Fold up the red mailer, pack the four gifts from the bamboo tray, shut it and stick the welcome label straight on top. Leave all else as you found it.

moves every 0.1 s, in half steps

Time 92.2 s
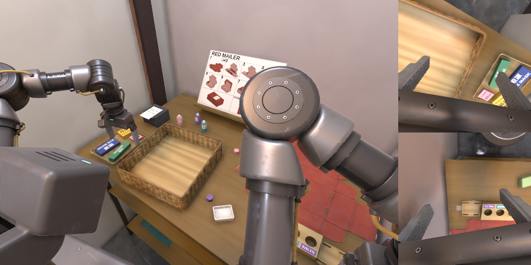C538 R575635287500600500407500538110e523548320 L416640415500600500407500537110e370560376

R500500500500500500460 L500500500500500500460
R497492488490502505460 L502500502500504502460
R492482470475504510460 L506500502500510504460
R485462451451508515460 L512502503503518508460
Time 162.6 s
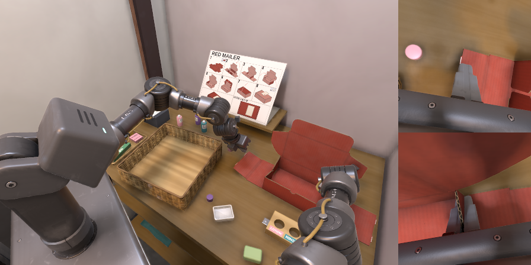C538 R618689382535583543578500438002e557616304 L541677435546585527574480435000e454600435

L478568524502500506500
L495558508502500506500
L514530493500500502500
L525502482498500496500
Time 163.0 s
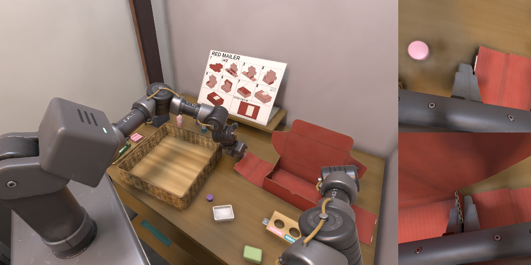C538 R618689382534583543578500438002e557616304 L539688437544585528574483435000e454606436

L532476476493500490500
L538462469487500487500
L546458463485502485500e500482498
L551462458487504487500
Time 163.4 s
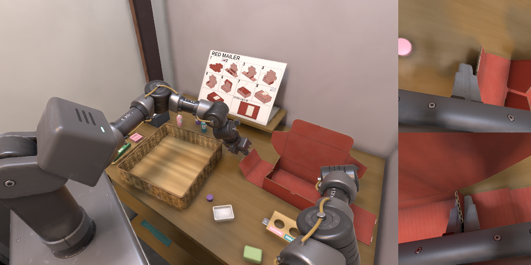C538 R618689382534584543578500438002e557617305 L543680433550583523573473437000e454604436

R505524510 L552470462496504496500
L550468463502502504500
R505524510 L546468465511500511500
L544464465515500517500
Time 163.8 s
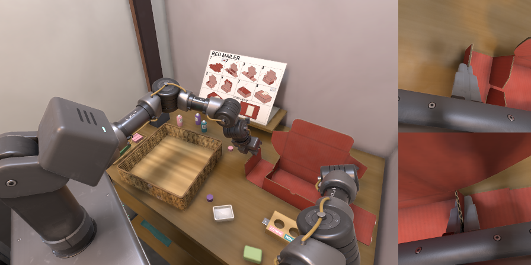C538 R618689382534584542578500437002e557616305 L552673426547585526574478436000e463599430

L549460461517502519500
L547464461517502521500
L544470465515502517500
L538478471513502513500
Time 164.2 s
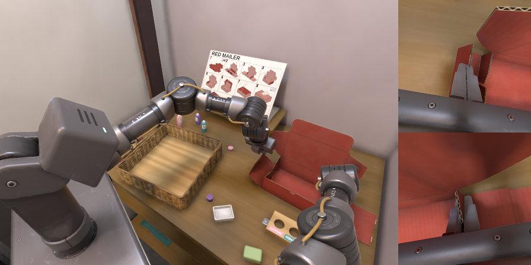C538 R618689382534584542578500438002e557616305 L560666419534587536576498435000e479591413

L525490482
L513498491502502500500
hold
hold
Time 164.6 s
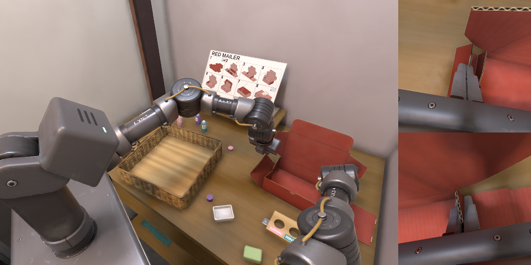C538 R618689382534584542578500438002e557616305 L561664417532587538576501435000e484590408

L502504496500500498530
L499504492
hold
L500504498
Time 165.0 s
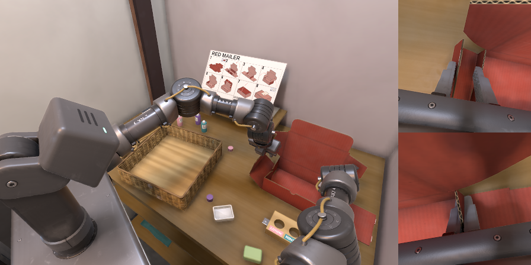C538 R618689382534584543579500438002e557616305 L561664416532587538576500435030e483590408

hold
hold
hold
L519498489
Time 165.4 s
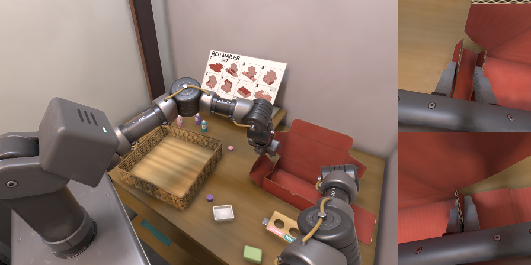C538 R618689382534584543579500438002e557616305 L560664416532587538576500435030e483590408

L534494476
L548492465
L551494460
L553500458
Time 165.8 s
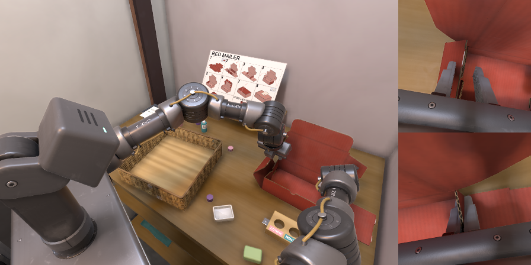C538 R618689382534584543578500438002e557616305 L569662409532587538576500435030e489590400

L553506458
L554514462
L554520468
L547532479
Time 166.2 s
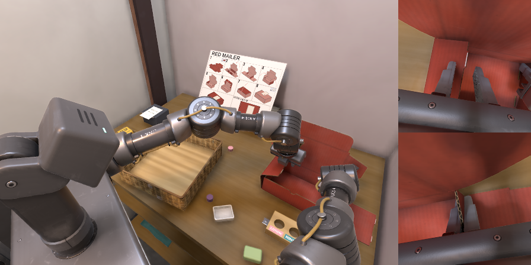C538 R618689382534584543578500438002e557616305 L579665401532587538576500435030e497595385

L537544489
L524548498
L516544503
L508528505
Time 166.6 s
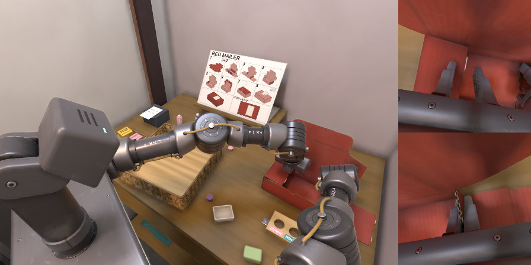C538 R618689382534584542578500438002e557616305 L583672400532587538576500435030e501603376

hold
hold
L504506504
hold
L500508506
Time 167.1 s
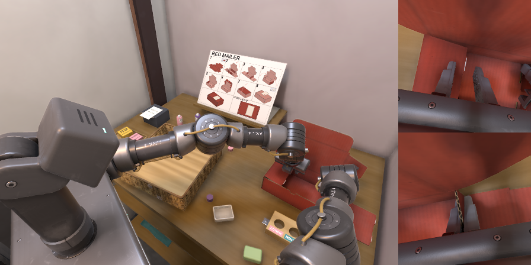C538 R618689382534584542578500438002e557616305 L583673400532587538576500435030e501603376

L495510512
L491510517
L489510517
L491510513
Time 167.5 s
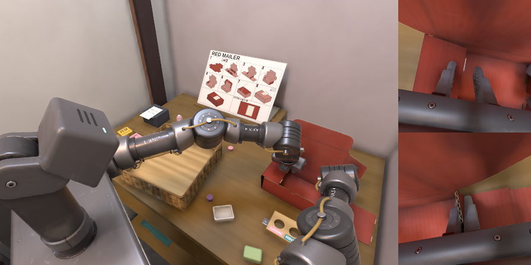C538 R618689382534584542578500438002e557616305 L580674403532587538576500435030e500602381

hold
hold
hold
L504506502500500500470
hold
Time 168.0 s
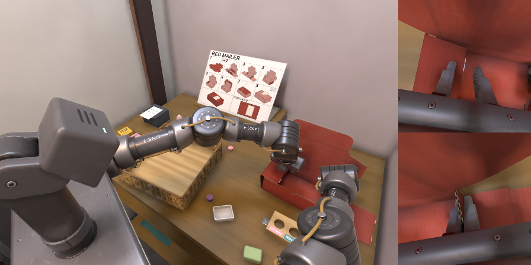C538 R618689382534584542578500438002e557616305 L580674403532587538576500435025e499602383

hold
hold
L504504502
hold
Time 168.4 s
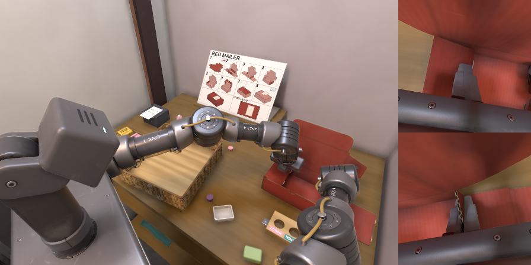C538 R618689382534584542578500438002e557616305 L580674403532587538576500435000e499602383

hold
hold
hold
L502496504
L500486504
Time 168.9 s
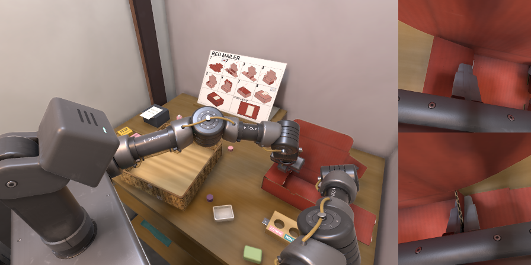C538 R618689382534584542578500438002e557616305 L580674403532587538576500435000e499602383

L500482506
L500484504
L502490504
hold
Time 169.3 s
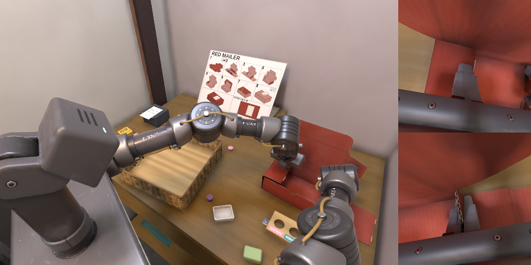C538 R618689382534584542578500438002e557616305 L579670403533586538576500435000e498599384

hold
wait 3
L504506504
hold
hold
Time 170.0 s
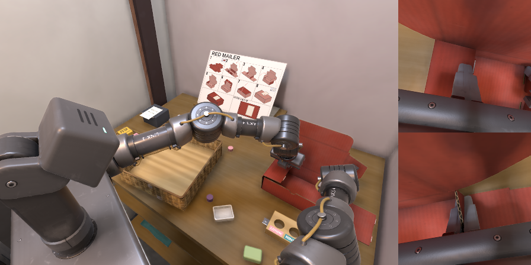C538 R618689382534584542578500438002e557616305 L579670404532587538576500435000e498599384

L502506502
hold
hold
hold
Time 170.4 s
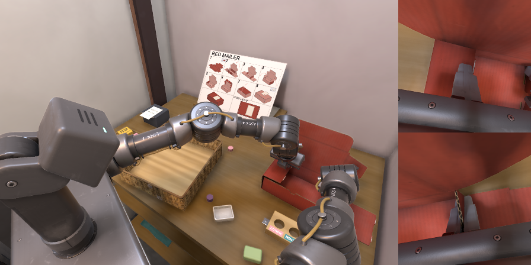C538 R618689382534584542578500438002e557616305 L579670404533586538576500435000e498599385

L493504513500500500540
L481504521498500500540
L474504528498500500540
L476504526500500500540
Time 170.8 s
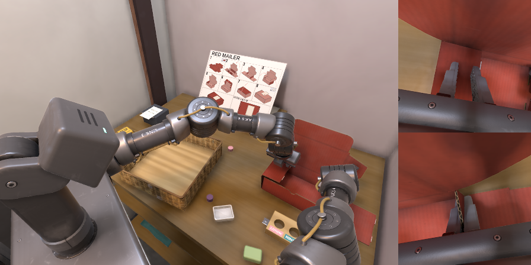C538 R618689382534584542578500438002e557616305 L576670406533587538576500435022e495598391

L483504519500500502540
L493504513500500502536
L500506504502500500500
L506510500502500498500
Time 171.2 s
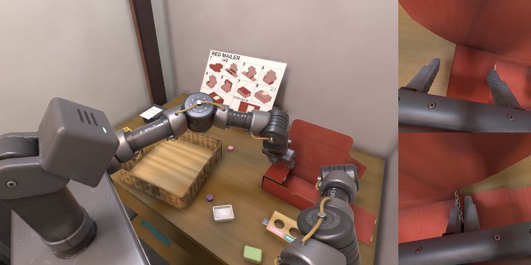C538 R618689382534584542578500438002e557616305 L573670409533587538576500435079e493597395

L508520497e504502494
L506530502e504510496
L500534504
L497534508
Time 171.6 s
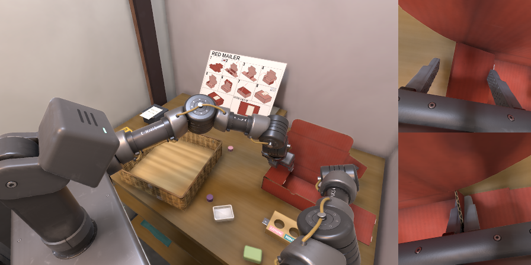C538 R618689382534584542578500438002e557616305 L573673409534586539576500435080e493599395

L493532511
L493528511
L496518506
hold
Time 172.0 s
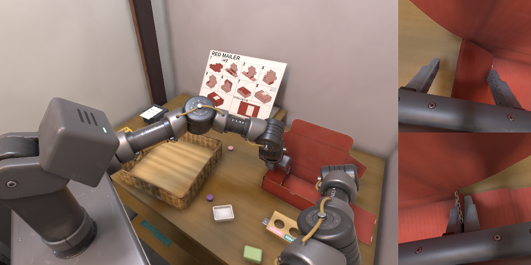C538 R618689382534584542578500438002e557616305 L571678410534586539576499435080e492601397

hold
L502506502500500500460
L502506502500500500460
L502506502500500502460
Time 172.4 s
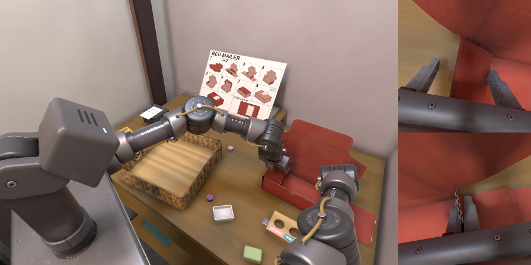C538 R618689382534584542578500438002e557616305 L571679410534586539576499435080e492601398

L504504502
L502506506502500502460
L501508508502500502460
L500506506500500502490
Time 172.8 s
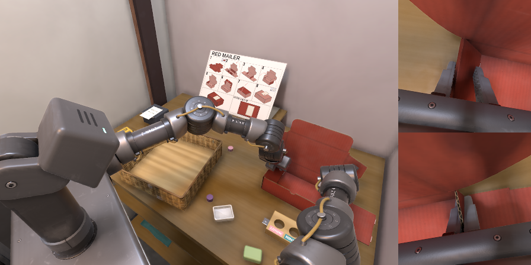C538 R618689382534584542578500438002e557616305 L571679410534585539576500435024e492601397

L504504502498500500490
L506504500500500500490
L504506502500500502479
hold
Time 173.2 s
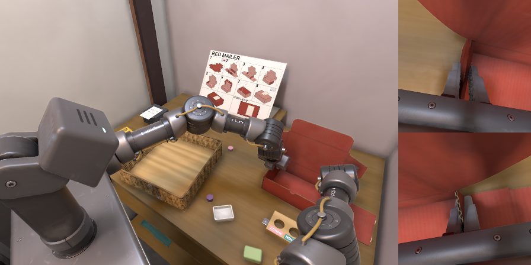C538 R618689382534584542578500437002e557616305 L570679411534586539576500435013e492601398

hold
hold
L506514498500500500500
L504522500
